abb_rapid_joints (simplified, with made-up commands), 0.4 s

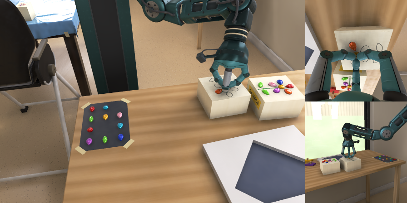R joints -42 37 68 -39 -95 -108, 504 292 842, 1 0 -100, -80 60 0, 6, tips 0 -11 136, 10 6 136, -10 6 137. Torso joints 655. Base. Camera 1018 -75 1299, -74 18 -64, 28 96 -5
MoveAbsJ [-42.3,37.1,68.0,-39.4,-94.6,-107.5], v10, fine, tool0;
g_MoveTo 5.8;
Set_thumb [0.0,-11.1,136.4];
Set_index [9.6,5.6,136.5];
Set_middle [-9.9,5.7,136.7];
Set_torso [655.3];
Set_base [0.0,0.0,0.0];

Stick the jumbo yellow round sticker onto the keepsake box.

MoveAbsJ [-42.3,36.9,65.6,-39.3,-92.7,-106.1], v30, fine, tool0;
g_MoveTo 0.0;
Set_thumb [0.0,-7.8,134.2];
Set_index [4.5,2.6,132.9];
Set_middle [-4.6,2.4,133.1];
Set_base [0.1,0.0,0.0];
